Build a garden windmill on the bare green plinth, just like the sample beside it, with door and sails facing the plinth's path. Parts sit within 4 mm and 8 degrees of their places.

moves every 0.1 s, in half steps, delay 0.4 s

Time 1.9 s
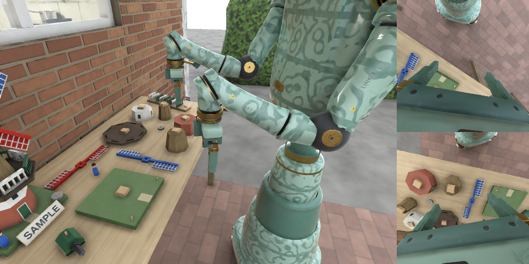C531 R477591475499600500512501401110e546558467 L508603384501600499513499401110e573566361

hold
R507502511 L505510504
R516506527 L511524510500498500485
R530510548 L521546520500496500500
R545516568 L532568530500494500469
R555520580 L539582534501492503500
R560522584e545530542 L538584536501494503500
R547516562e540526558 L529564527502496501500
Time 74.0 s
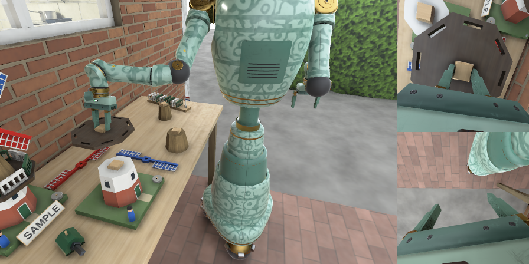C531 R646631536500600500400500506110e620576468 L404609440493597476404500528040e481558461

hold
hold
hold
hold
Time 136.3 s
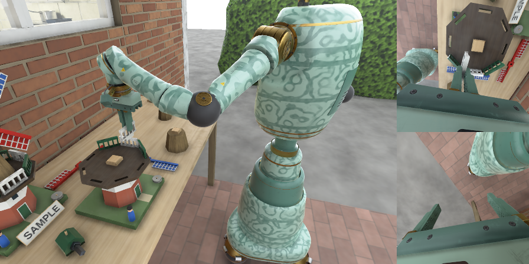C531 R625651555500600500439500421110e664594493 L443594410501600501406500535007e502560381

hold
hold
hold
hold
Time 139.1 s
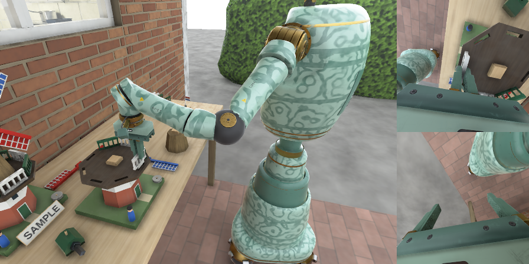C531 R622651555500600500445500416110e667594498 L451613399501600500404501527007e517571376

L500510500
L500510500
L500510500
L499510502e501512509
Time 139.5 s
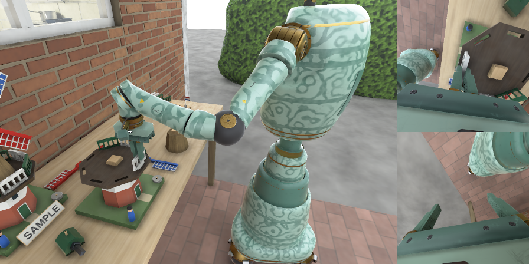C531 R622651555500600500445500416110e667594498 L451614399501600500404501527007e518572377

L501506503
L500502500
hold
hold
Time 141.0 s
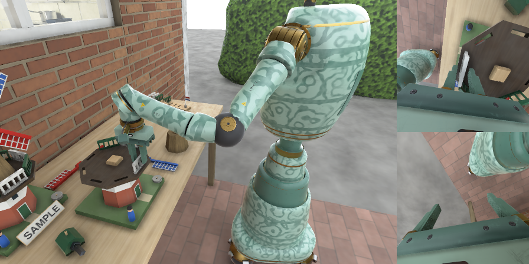C531 R622651555500600500445500416110e667594498 L450617399501600500404501528026e518574378

L459450520501470498500e456468525
L463458517500474500497
L474472514500484500500
L487486506500492500500
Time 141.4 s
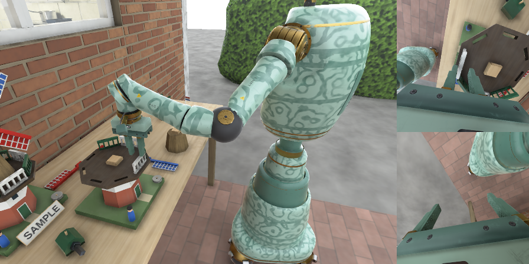C531 R622651555500600500445500416110e667594498 L449609400500600500402500521030e515568377

hold
L500500500
hold
hold
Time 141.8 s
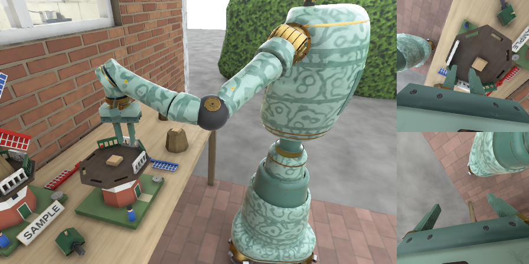C531 R622651555500600500445500416110e667594498 L441600403501600500400501503028e507563381

hold
B501500498
B503501492
B506503483
B510504473
B514505464
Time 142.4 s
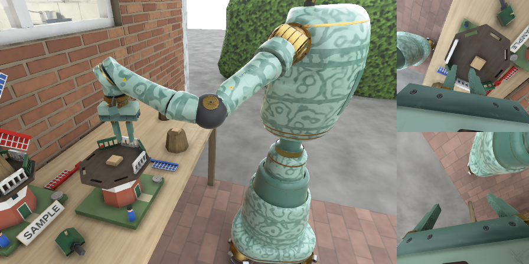C531 R622651555500600500445500416110e667594498 L441600404501600500400501502028e506562382

B517506456
B520507447
B523508440
B526508435
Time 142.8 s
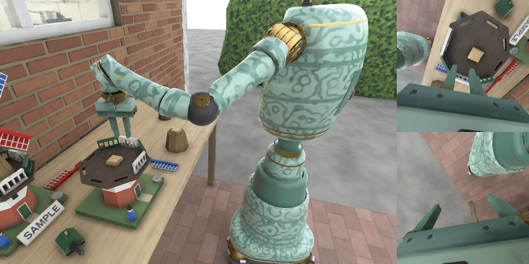C531 R624651555500600500441500419110e666594495 L435600412501600500400501507028e500562387

B528509430
B529510425
B530510422
B531509421
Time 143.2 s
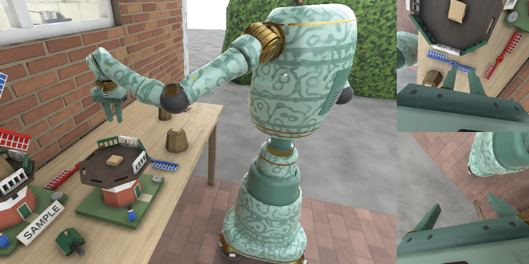C531 R628651554500600500429500429110e660594488 L419600442501600500403501522028e479562408

B531509419
B531510419
B531510421
B531510423
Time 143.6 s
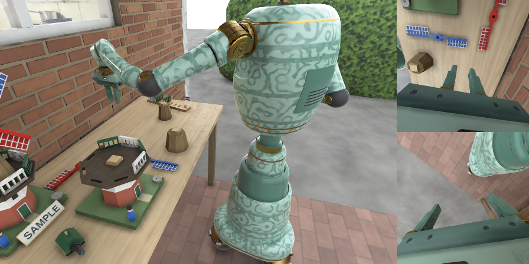C531 R634651551500600500415500447110e650594480 L405600489501600499410501543028e456562442

B528509427
B527509431
B524508438
B522507443
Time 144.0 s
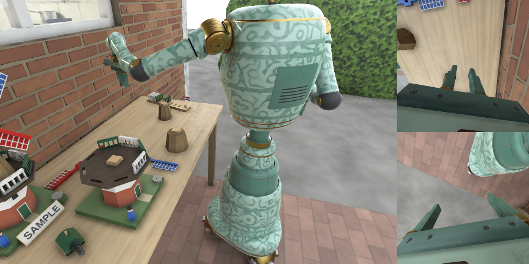C531 R639651547500600500405500469110e638594474 L403600542501600499423501564028e441562484

B519506451
B516506460
B512505468
B509503477
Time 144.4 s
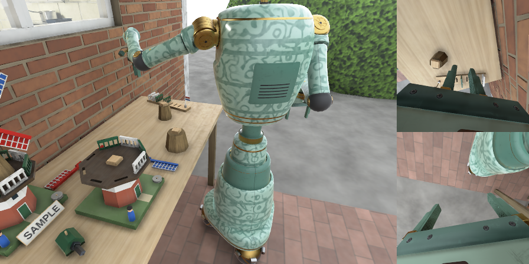C531 R643651542500600500401500489110e627594471 L411600587501600499438501579028e435562522

B505502487
hold
hold
hold
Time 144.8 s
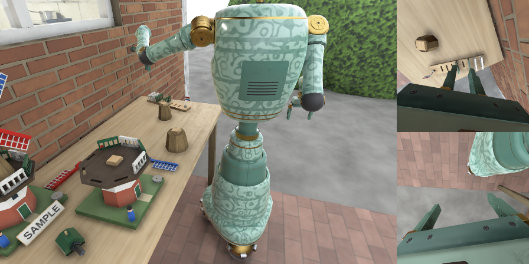C531 R645651539500600500400500502110e620594470 L420600613500600499449501586028e436562545

hold
hold
hold
hold
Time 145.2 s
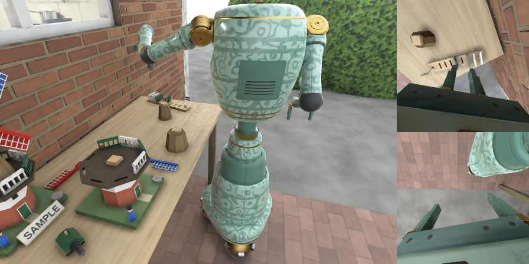C531 R645651538500600500400500505110e618594470 L422600617500600499451501587028e437562550

R500506500 L500506500e491490495
R500520500e499518502 L500520500e479482489
R501534498e497530501 L500536500e475490487
R501546498e492538504 L500548500e480502491
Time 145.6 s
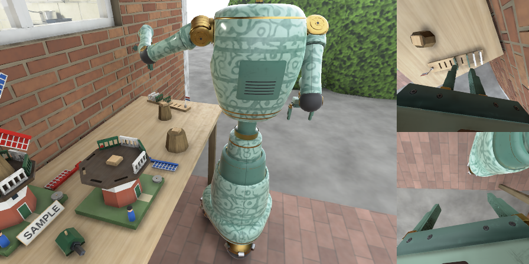C531 R645651538500600500400500504110e618594470 L422600617500600499451501587028e437562549

R500554500e489538507 L500552500500500500500e485510495
R500548500500500500500e492536506 L500548500e489514496
R500540500e494534504 L500540500e491516497
R500534500e495532503 L500532500e491516497
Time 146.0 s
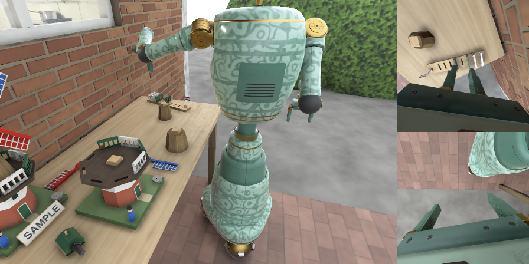C531 R645656538500600500400500504110e618598471 L422605617500600499451501587028e433560548

R500534500e497532501 L500530500e491514497
R500524500e501528498 L501522498e491510497
Le494500498
hold
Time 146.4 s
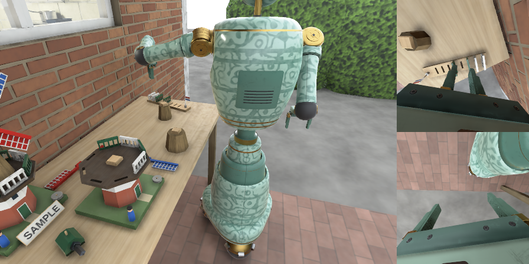C531 R645666538500600500400500504110e616606472 L422616617500600498451501587028e430563547

hold
hold
hold
L501510509500494500500
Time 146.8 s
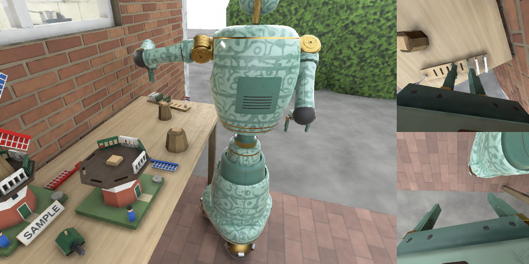C531 R645671538500600500400500504110e616611472 L422620617500600498451501587028e429565546

L500522519502486501500
L499540534502478501500
L498552544500472500500
L500560551500468500500
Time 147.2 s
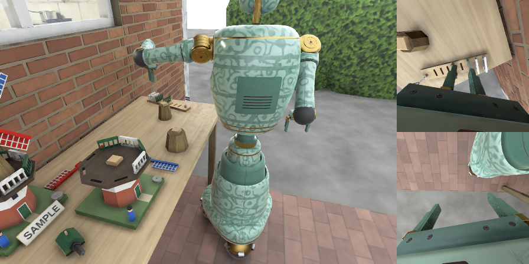C531 R645671538500600500400500504110e616611472 L422620617500600499451501587028e429565546

L500560551502466501500
L498560550502466501500
L499558548502468501500
L501544536502474501500
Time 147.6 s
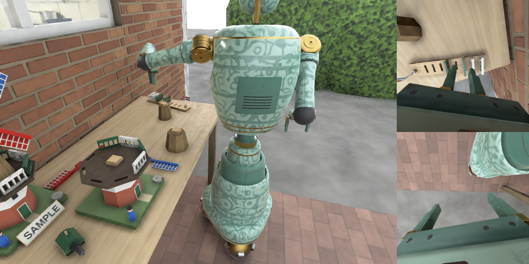C531 R645671538500600500400500504110e616611472 L421628624501600499438501578028e433573553

L501530523501482503500
L498514512
hold
hold
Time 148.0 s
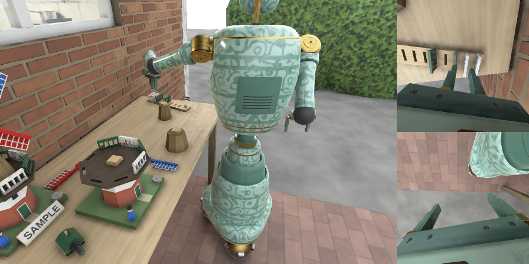C531 R645671538500600500400500504110e616611472 L421641634501600500421501561028e442581566

hold
L500500500
hold
hold
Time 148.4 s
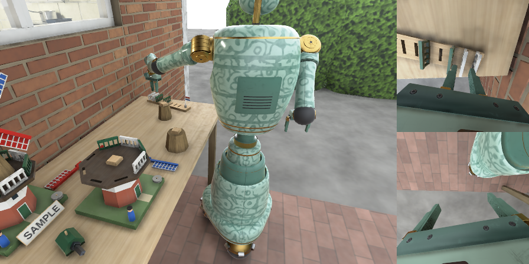C531 R645671538500600500400500504110e616611472 L421645638501600500416500554028e445582570

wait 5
L501510503500498500500
L501524503
L501534503
L500536500
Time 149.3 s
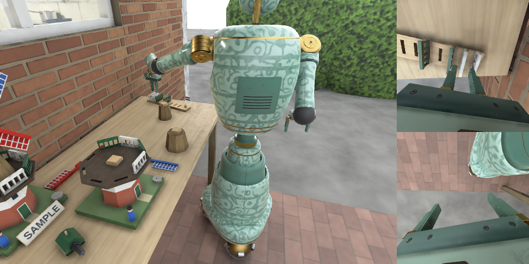C531 R645671538500600500400500504110e616611472 L421645638500600500416500554028e445582570

L500532500499500502500
L500526500
L500514500
hold
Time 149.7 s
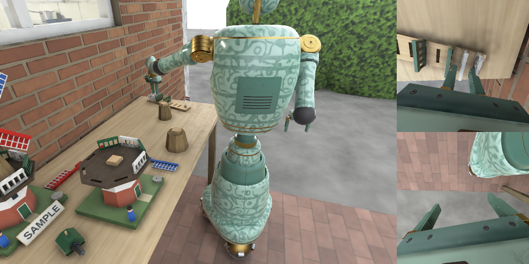C531 R645671538500600500400500504110e616611472 L421651638500600500416500554028e447584572

hold
L500498500500500500472
hold
hold
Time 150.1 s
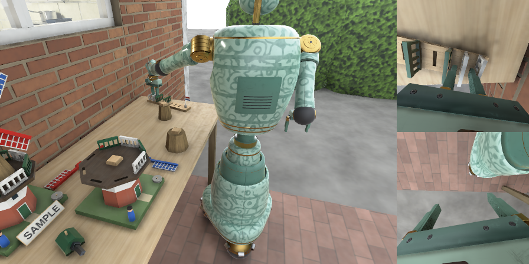C531 R645671538500600500400500504110e616611472 L421656638500600500416500554028e450585574

hold
hold
hold
L500486500
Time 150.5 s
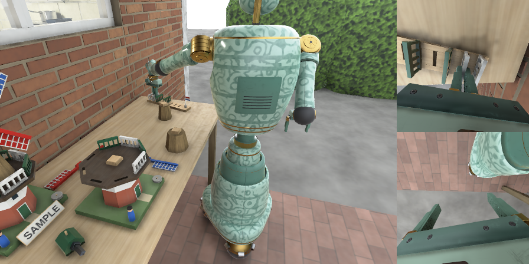C531 R645671538500600500400500504110e616611472 L421656638500600500416500554007e450585574

L500468500500502500500
L499446496500512500500
L501428490500520500500
L503416480501526498500
L503412467501530498500
L502412456500532500500
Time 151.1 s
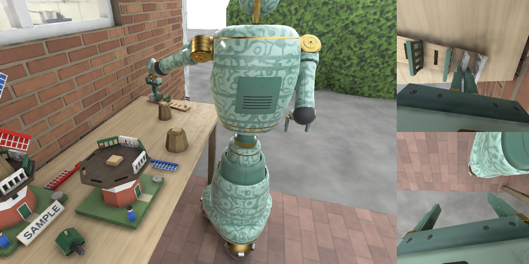C531 R645671538500600500400500504110e616611472 L421653638500600500416500554007e449584573

L505418449498532499500
L506426445499530497500
L505432442499528497500
L504448451499522497500
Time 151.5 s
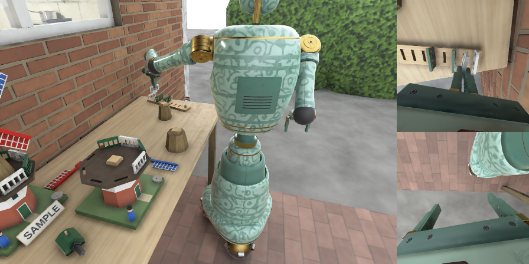C531 R645671538500600500400500504110e616611472 L422635634499600501427499569007e440580564

L503466465499516497500
L502484482
L502494494
hold
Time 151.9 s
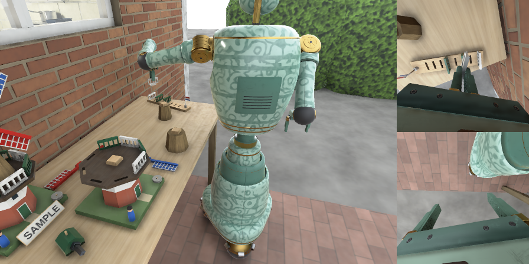C531 R645671538500600500400500504110e616611472 L423619623499600501444499583007e431569551

hold
hold
R500490500e501492498 L498488499e500486500
R500474500502500501500e501480498 L498472499e501472498
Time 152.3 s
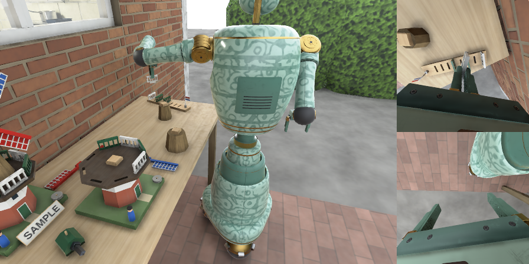C531 R645671538500600500400500504110e616611472 L423615619500600500450500587007e429564546

R500460500e504470495 L501456498e501462498
R500450500e510466495 L501448498e503460499
R500448500e510464495 L500448500e504460501
R502456501e507464498 L502456501e504462501
R500460500e504466499 L502460501e504462499
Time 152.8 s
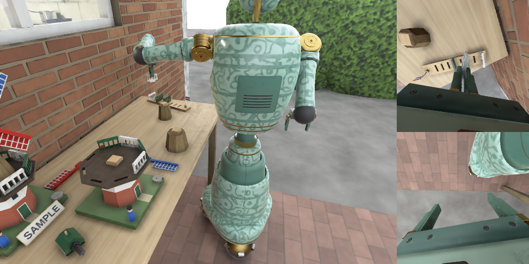C531 R645668538500600501400500504110e616609471 L423612619500600500450500587007e429561546

R500460500e505466497 L500460500e504462499
R501468498e503466499 L500468500e504466499
R501482498498500499500e499474502 L500484500e504476501
Re499488502 Le502488501
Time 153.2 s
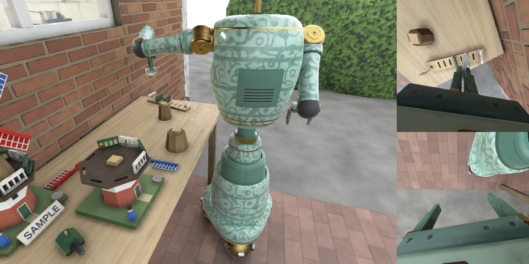C531 R645658538500600501400500504110e618601470 L423601618501600500450500587007e429553547

hold
hold
hold
hold
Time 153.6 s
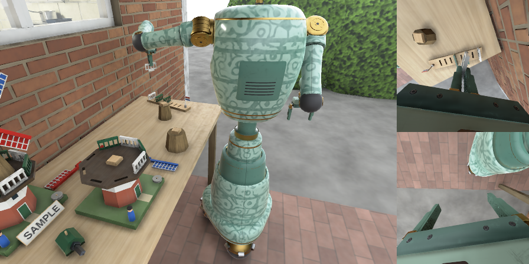C531 R645651538500600500400500504110e618594470 L423594618501600500450500587007e430545547

B498500503
B492502511
L501498498 B484503523
B477504534
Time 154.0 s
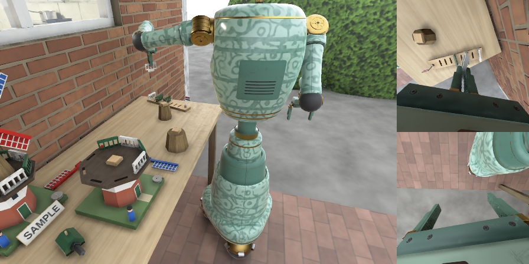C531 R645651538500600500400500504110e618594471 L423595618500600500450500587007e430545547

B470505545
B463506554
B457506561
B452506569
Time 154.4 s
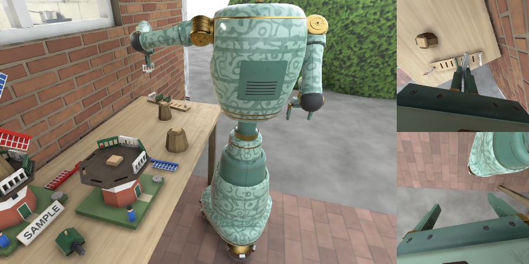C531 R643651538500600500400500501110e619594469 L418595610500600500447500585007e428545539

B450507574
B447507577
B446507577
B446507578
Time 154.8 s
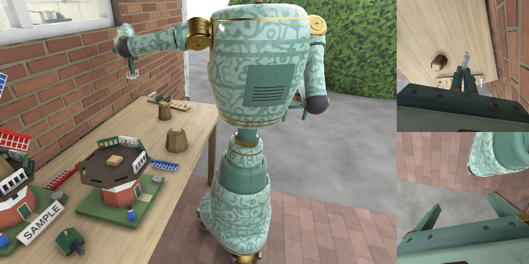C531 R635651535500600500401500485110e622594463 L401595570500600500434500575007e422545501

B448507576
B451507571
B455506565
B460506558
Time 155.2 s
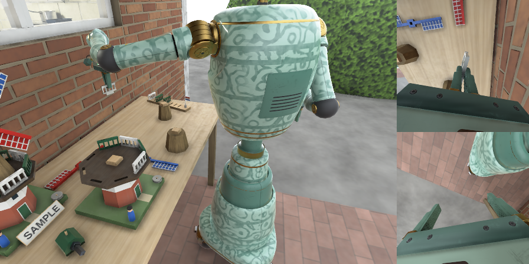C531 R624651527500600500407500463110e627594454 L388595509500600501419500559007e425545447

B466505549
B473504539
B481503527
B490502515
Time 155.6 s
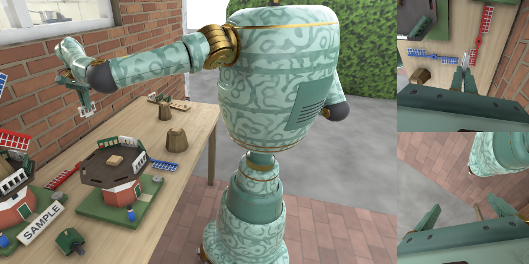C531 R615651518500600500417500444110e634594448 L389595450500600501408500540007e438545397

hold
hold
hold
hold
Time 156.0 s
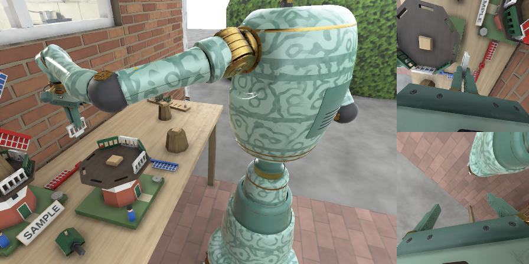C531 R612651512500600500425500434110e639594445 L396594417500600501404500528007e450545370

hold
R500500500
hold
hold
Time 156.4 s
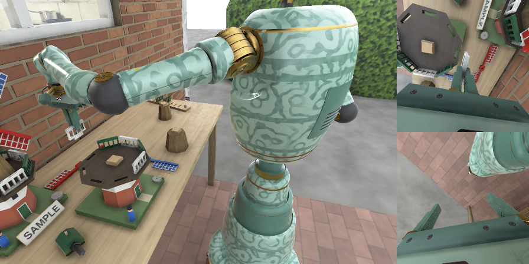C531 R611651512500600500425500434110e639594445 L396595415500600501404500527007e451545369

hold
L507516498
L516536495
L524560491498500499500
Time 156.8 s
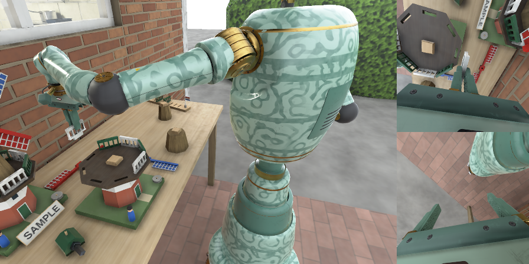C531 R611651512500600500425500434110e639594445 L396595415500600501404500528007e451545369

L528574491
L522568492
L512548496499500502500
L507524498
